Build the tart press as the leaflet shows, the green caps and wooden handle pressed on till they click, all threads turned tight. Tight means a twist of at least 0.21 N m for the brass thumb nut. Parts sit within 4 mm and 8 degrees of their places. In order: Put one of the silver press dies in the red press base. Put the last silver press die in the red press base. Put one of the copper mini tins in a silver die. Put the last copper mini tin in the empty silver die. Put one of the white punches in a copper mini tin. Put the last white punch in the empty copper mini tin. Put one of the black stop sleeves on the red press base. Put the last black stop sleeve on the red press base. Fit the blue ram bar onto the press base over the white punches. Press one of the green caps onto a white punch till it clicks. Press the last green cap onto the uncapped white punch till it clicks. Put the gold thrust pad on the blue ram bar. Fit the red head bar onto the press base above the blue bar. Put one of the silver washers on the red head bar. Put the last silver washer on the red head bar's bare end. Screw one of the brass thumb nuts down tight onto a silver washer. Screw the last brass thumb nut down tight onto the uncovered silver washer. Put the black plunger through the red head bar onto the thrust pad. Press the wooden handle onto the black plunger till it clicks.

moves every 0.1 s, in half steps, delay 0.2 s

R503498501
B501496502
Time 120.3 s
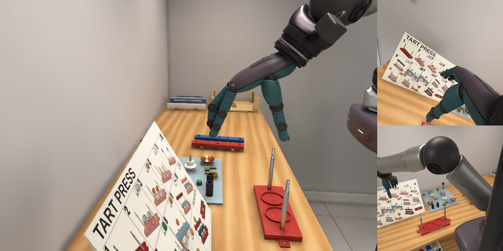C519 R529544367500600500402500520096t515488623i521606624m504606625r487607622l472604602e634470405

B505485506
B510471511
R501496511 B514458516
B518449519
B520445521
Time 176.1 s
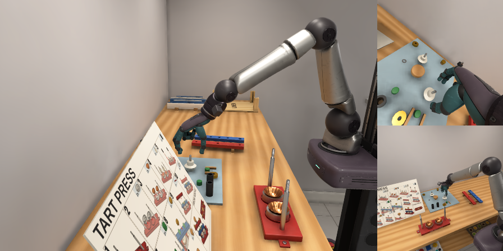C519 R505602480500600500400500509059t515510624i523584626m506583625r490541566l479539560e609505493

R501546502t500510500i500487500m500487500
R501542502t500510500i500487500m500487500
R503532501t500510500i500493500m500494500
R503520501t500504499i500495499m500496499
Rm500497499
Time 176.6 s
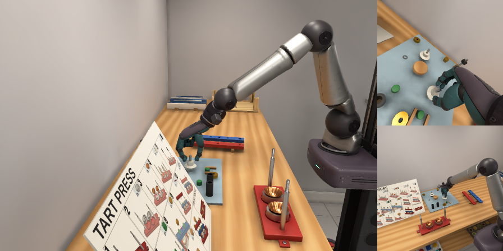C519 R505610480500600500400500509019t515528625i524563626m506562626r490541566l479539560e605508490

Rt501508497i499493498m500493497r500500498l500501498
Rt501516495i499492497m499491496r500500497l500500497
Rt502517495i498492497
Rm499491497r500500497l501500498
R503488503i498492498r500500497l501501498
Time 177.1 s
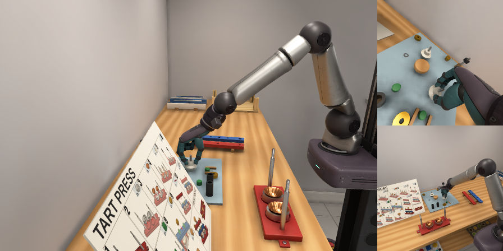C519 R505612480500600500400500509017t515529624i524561625m506561625r490541564l479539558e604508490

R503468501l501501498
R509442494r500500497l500500498
R517416482
R534412462t501517495r500501497l500500498
R553420439
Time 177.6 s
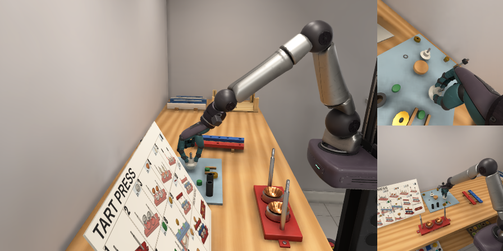C519 R506607480500600500400500509017t515529624i523561626m505561625r490540559l479540554e608506491

R571442419
R583466406r499501499l500501499
R588486399
R590496398
R592500398t500517495r500501499l500501499
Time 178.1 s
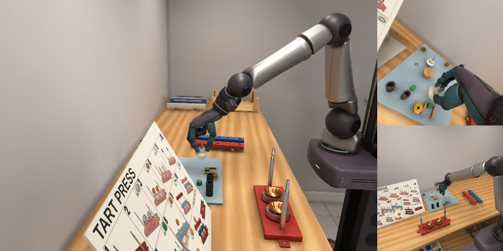C519 R516594467500600500400500509017t515529624i523561626m505561625r490542557l479540552e619502490

R591500396
R591500396
R591500396
R591502396
R591500396
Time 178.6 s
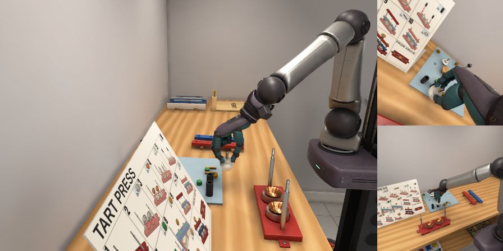C519 R536594444500600500400500509017t514529624i523560626m505561626r490543556l478542551e630500485

R590502397
R587504400
R580512411
R567518425
R550526443
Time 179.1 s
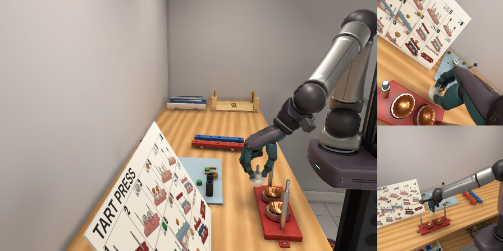C519 R554595422500600500400500509017t514529624i523560626m505561626r490543556l478542551e634500480

R534532462
R520528479
hold
hold
hold
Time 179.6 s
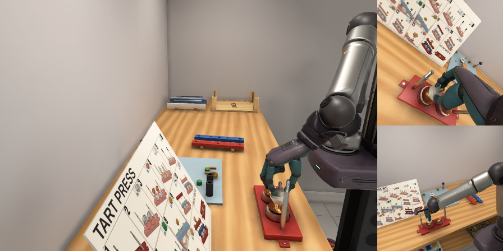C519 R562601412500600500400500509017t514529624i523560626m505561626r490543556l478542551e634502474

hold
R501502502
R499504503
R499508503
R499512503
R501514502
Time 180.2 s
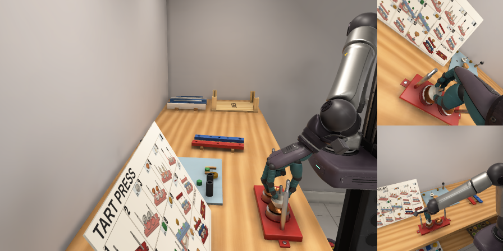C519 R562602412500600500400500509017t514529624i523560626m505561626r490543556l478542551e634502474

R501514502
R501512502
R501512502
R503512501
R503514501
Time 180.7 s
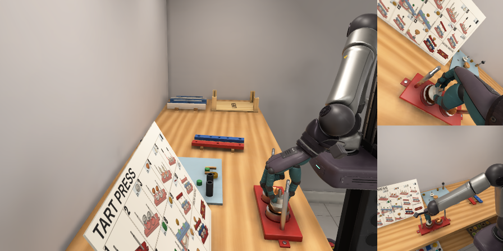C519 R562605412500600500400500509017t514529624i523560626m505561626r490543556l478542551e633503472

R503514501
R501512502
hold
hold
hold
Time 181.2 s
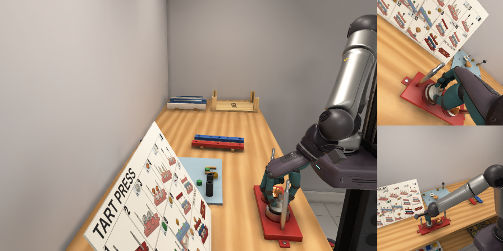C519 R562607412500600500400500509017t514529624i523560626m505561626r490543556l478542551e633504471

Rt501510498i499495499m500495498
R501498502t500502500i500499500m500499500
R501494502t500498500i500502500m500502500
R501490502t500497500i500504500m500504500
R501474502t500493500i500510500m500510500r500499501l500499501
R501456502t500483499i500519499m500519499r500497503
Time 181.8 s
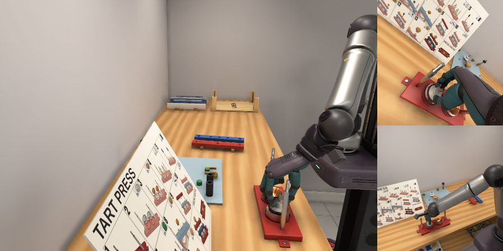C519 R562607412500600500400500509019t514527625i523561626m505562626r490543556l478542551e633504471

R499432503t501488500i500515500m500515500r500498506l501498505
R492416507500498500500m501508500r500499504l501499503
R466416523503488501500r500500503l501498503
R435428537505478502500r500500502l501499503
R405458554508466503500r500500502
